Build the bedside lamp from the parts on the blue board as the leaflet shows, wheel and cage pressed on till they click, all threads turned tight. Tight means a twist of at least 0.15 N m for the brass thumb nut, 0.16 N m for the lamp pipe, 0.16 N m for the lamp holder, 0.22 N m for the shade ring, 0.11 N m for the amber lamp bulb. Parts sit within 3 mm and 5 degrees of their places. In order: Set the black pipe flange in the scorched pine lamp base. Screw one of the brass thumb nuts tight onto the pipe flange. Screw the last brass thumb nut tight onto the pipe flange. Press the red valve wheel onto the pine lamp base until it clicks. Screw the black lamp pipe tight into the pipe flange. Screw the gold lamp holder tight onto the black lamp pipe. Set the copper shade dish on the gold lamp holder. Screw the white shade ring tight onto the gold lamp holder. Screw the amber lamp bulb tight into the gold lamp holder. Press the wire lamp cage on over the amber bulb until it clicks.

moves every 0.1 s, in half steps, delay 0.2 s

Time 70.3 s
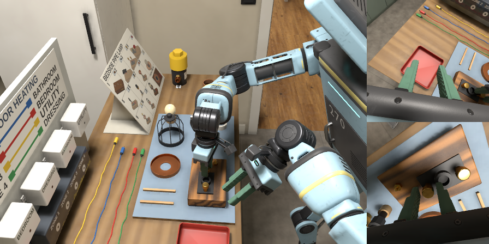C540 R512715442501600500472500404030e540672512 L522676384431571482474499596035e587649323

R498500501500386500500
R498500501500386500500
R500498500500386500500
R500500500499388498500e497484503
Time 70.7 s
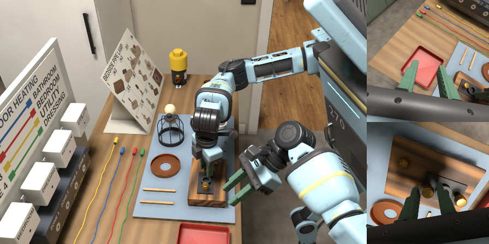C540 R512715442500600500564500423030e539668513 L522676384431571482474499596035e587649323

R500500500499388498500
R500500500500386500500
R500500500500386500500
R500500500500386500500
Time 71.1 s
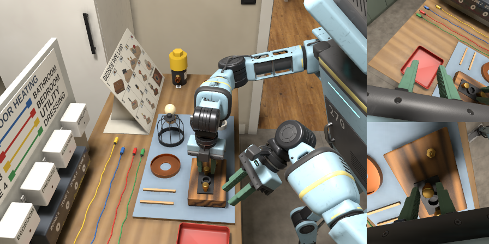C540 R512715442500600500600500498030e538666514 L522676384431571482474499596035e587649323

R500500500500386500500e497484503
R500500500500386500500
R499498498500386500500
R500500500500388500500
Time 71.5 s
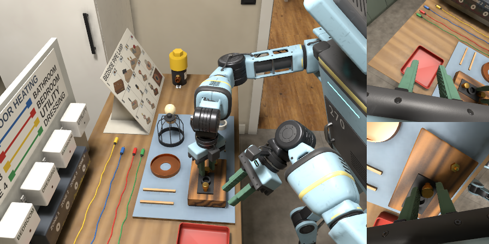C540 R512715442500600500566500575030e538663514 L522676384431571482474499596035e587649323

R500500500500388500500
R500500500500386500500e500488503
R500500500499386498500
R500500500499386498500
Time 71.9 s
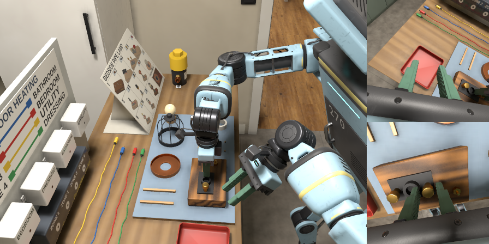C540 R512715442500600500497500600030e537662514 L522676384431571482474499596035e587649323

R500502500500394500500
R500500500498434501500
R500500500
R498500501500498500500
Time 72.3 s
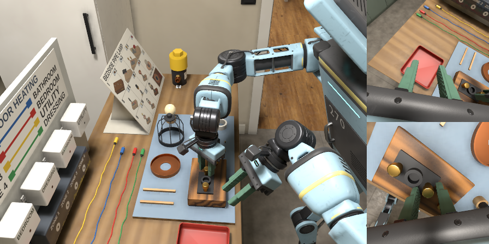C540 R512715442500600500425501566030e537661514 L522676384431571482474499596035e587649323

hold
R500500500500506500479
R500500500500534500500e500496500
R500502500500566500500
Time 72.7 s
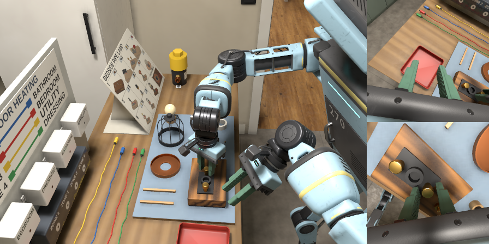C540 R512715442500600499425501566028e537661515 L522676384431571482474499596035e587649323

R500502500500590500500
R500502500500606500500
R500502500500612500500e499504498
R500502500500614500500
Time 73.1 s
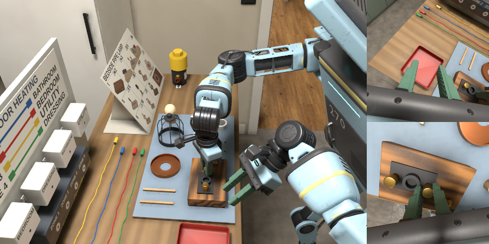C540 R512715442500600499479501598020e538662514 L522676384431571482474499596035e587649323

R500502500500614500500
R500502500502614499500
R500502500502614499500e502506496
R500502500500614500500
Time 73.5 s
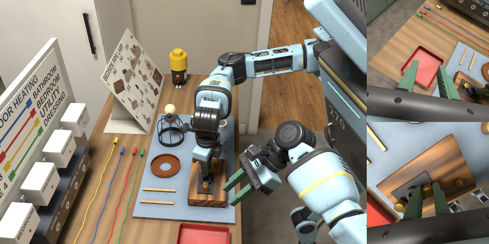C540 R512715442500600500561500579020e538664514 L522676384431571482474499596035e587649323

R500502500500614500500
R500502500502612499500
R500502500502612499500e500508497
R500502500500614500500
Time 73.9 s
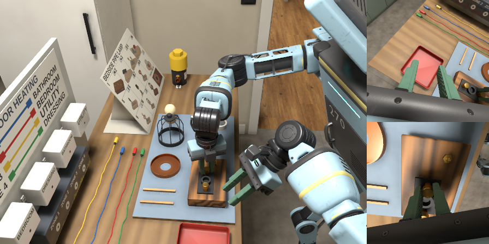C540 R512715442500600500600500506020e538666514 L522676384431571482474499596035e587649323

R500502500500614500500
R500502500502614499500
R500502500502614499500e503510497
R500502500500614500500
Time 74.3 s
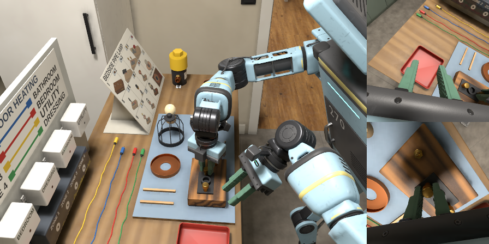C540 R512715442501600500569500428020e539668513 L522676384431571482474499596035e587649323

R500502500501614502500
R500502500501612502500
R500502500500612500500e505514496
R500502500500614500500
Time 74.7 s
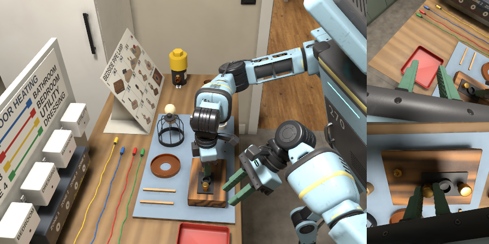C540 R512715442501600500491500400020e539671513 L522676384431571482474499596035e587649323

R500502500500614500500
R500502500502614499500e505516496
R502502499502614499500
R503502500502606499500
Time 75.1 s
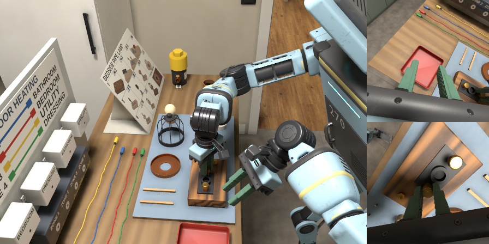C540 R512715442501600499418500442020e540675512 L522676384431571482474499596035e587649323

R503502500502566499500
hold
hold
hold
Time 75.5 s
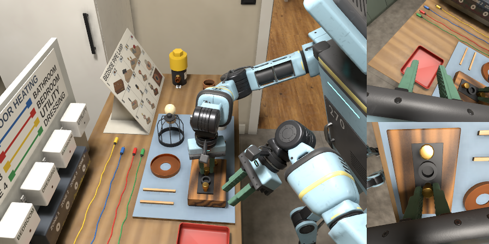C540 R512715442500600499401500490020e541677511 L522676384431571482474499596035e587649323

R503502500500466500511
R503500500500430500500
R500498500500406500500e493476504
R499498498502392499500
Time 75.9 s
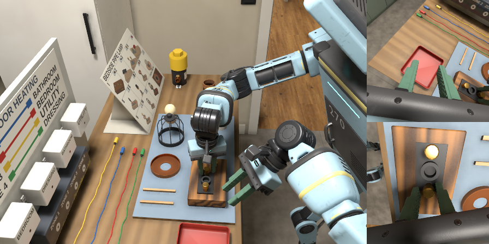C540 R512716442500600499404500473031e541677511 L522676384431571482474499596035e587649323

R498500501500388497500
R500502500499386498500
R500500500500386500500
R500498500500386500500e494478505
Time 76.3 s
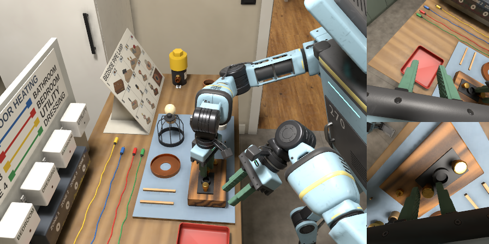C540 R512716442501600500463501407031e540673512 L522676384431571482474499596035e587649323

R500500500499386498500
R498498501499386498500
R500500500500386500500
R500500500500386500500
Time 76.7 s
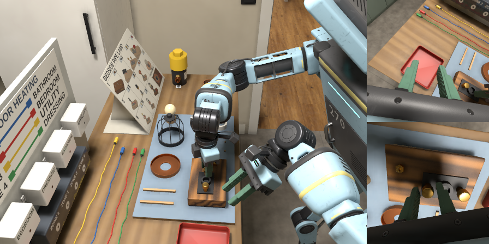C540 R512715442501600500537500407031e539669513 L522676384431571482474499596035e587649323

R500500500500386500500e495482504
R500500500500386500500
R500500500500386500500
R499500498499386498500
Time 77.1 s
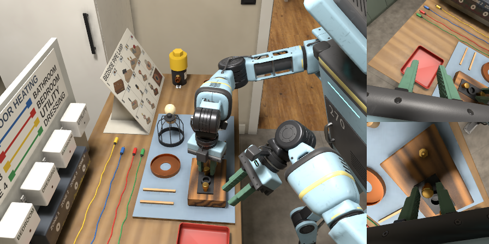C540 R512715442500600501595500468031e538667513 L522676384431571482474499596035e587649323

R500500500499386498500
R500500500500386500500e498486504
R498500501500386500500
R500498500500386500500
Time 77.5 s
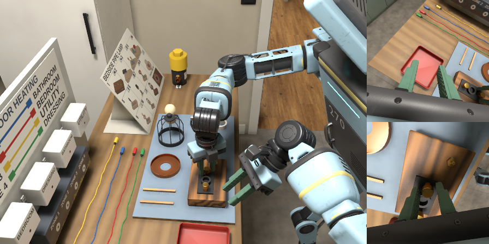C540 R512715442500600500580500561031e538664514 L522676384431571482474499596035e587649323

R500500500500386500500
R500500500500386500500e498488504
R500500500500388500500
R500500500499388498500
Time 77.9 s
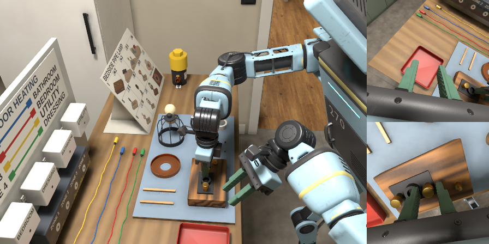C540 R512715442500600500506500600031e537662514 L522676384431571482474499596035e587649323

R500500500499386498500
R498500501498394501500e500490503
R500500500498434501500
R500500500500476500500
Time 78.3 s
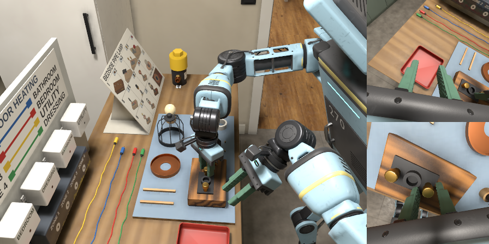C540 R512715442500600499430501571031e537660515 L522676384431571482474499596035e587649323

hold
hold
R500500500500534500479
R500500500500570500500
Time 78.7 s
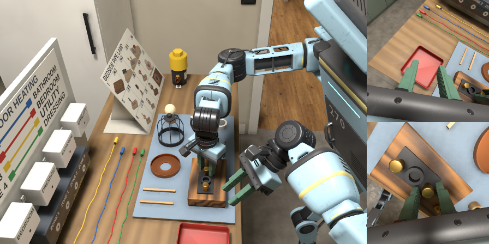C540 R512715442500600499422501563031e537660515 L522676384431571482474499596035e587649323

R500500500500594500500
R500500500500608500500e500504500
R500500500500614500500
R500502500500614500500
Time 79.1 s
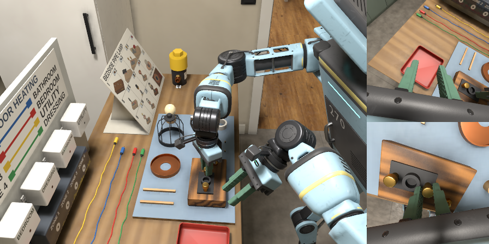C540 R512715442500600499467501594020e537661515 L522676384431571482474499596035e587649323

R500500500501614502500
R500500500500614500500e500504497
R500500500500614500500
R500502500500614500500
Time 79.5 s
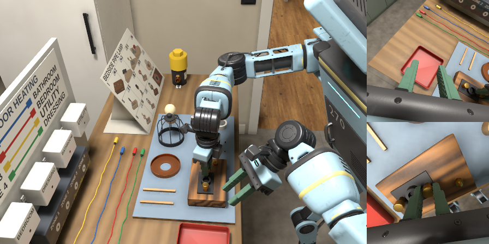C540 R512715442500600500560500580020e538663514 L522676384431571482474499596035e587649323

R500502500500614500500
R500502500502614499500e502508496
R500502500502614499500
R501502502500614500500
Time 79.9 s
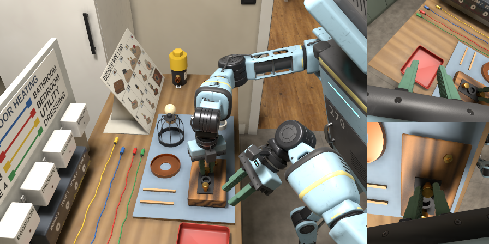C540 R512715442500600500598500518020e538665514 L522676384431571482474499596035e587649323

R501502502500614500500
R501502502502614499500e502510496
R501502502502614499500
R501502502500614500500
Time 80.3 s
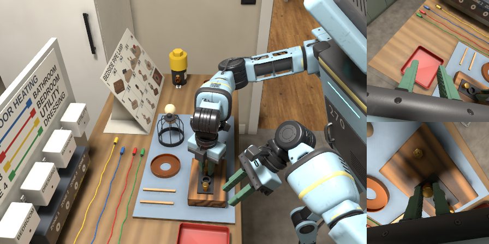C540 R512715442500600500570500428020e539668513 L522676384431571482474499596035e587649323

R503502500500614500500
R503502500502614499500e503512497
R503502500502614499500
R503502500502614499500
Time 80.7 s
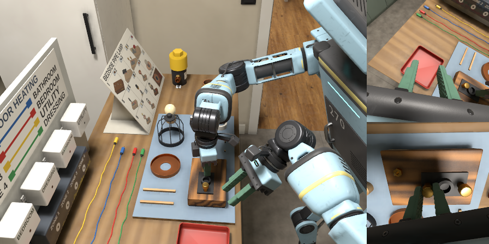C540 R512715442501600500491500400020e539671513 L522676384431571482474499596035e587649323

R503502500502614499500
R503502500502614499500e505514496
R503502500502614499500
R502502499502606499500
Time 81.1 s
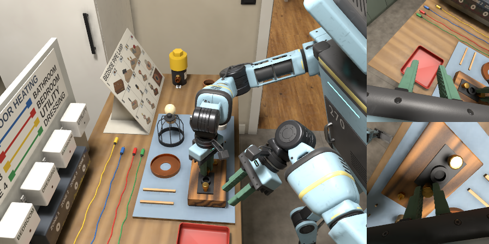C540 R512715442501600499425500434020e540674512 L522676384431571482474499596035e587649323

R502502499502566499500
hold
hold
R502502499500500500500
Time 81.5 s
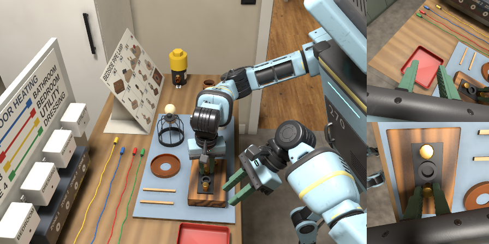C540 R512715442501600499400501490020e541677511 L522676384431571482474499596035e587649323

hold
hold
R502502499500464500511
R502500499500428500500
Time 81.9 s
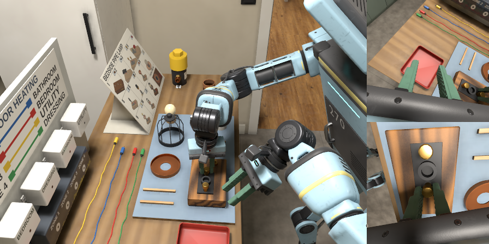C540 R512715442501600499400500491020e541677511 L522676384431571482474499596035e587649323

R500498500500406500500e492478507
R500498500500392500500
R500500500499386498500
R500500500499386498500
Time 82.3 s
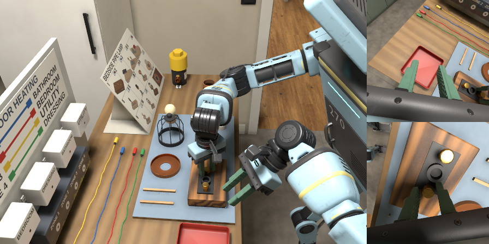C540 R512715442500600500428500431031e540674512 L522676384431571482474499596035e587649323

R498500501500386500500e495480504
R498500501500384500500
R500500500500384500500
R500500500500386500500
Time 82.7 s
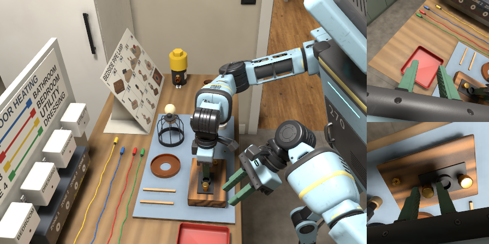C540 R512716442501600500495500400031e539671513 L522675384431570482474499596035e587649323

R500498500500386500500e495482504
R500500500500386500500
R500500500500386500500
R500500500500384500500
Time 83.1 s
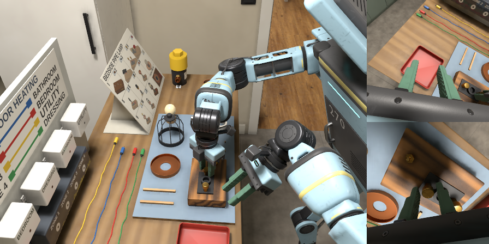C540 R512715442500600500580500440031e538667513 L522676384431571482474499596035e587649323

R499498498500384500500
R500500500500386500500e497484503
R500500500500386500500
R500500500500386500500
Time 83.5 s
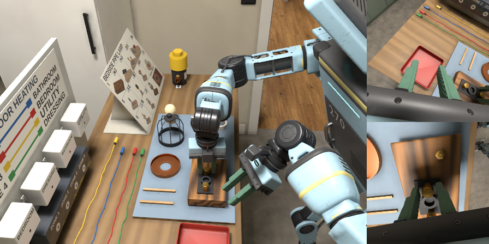C540 R512716442500600500597500523031e538665514 L522676384431571482474499596035e587649323

R500500500500386500500
R500500500500384500500
R500500500500384500500e497486503
R500500500500386500500
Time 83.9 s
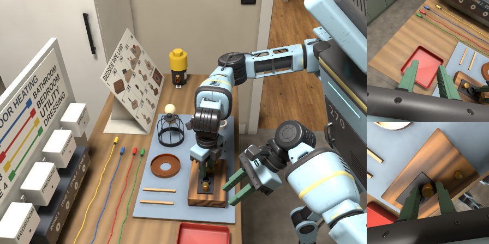C540 R512715442500600500554501584031e538663514 L522676384431571482474499596035e587649323

R498500501500386500500
R500500500500386500500
R500500500500386500500
R500500500500392500500e499488498
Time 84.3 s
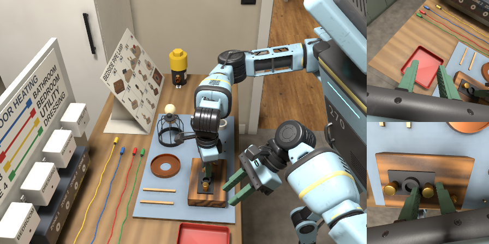C540 R512716442500600499471501596031e537661515 L522676384431571482474499596035e587649323

R500500500500432500500
hold
hold
hold
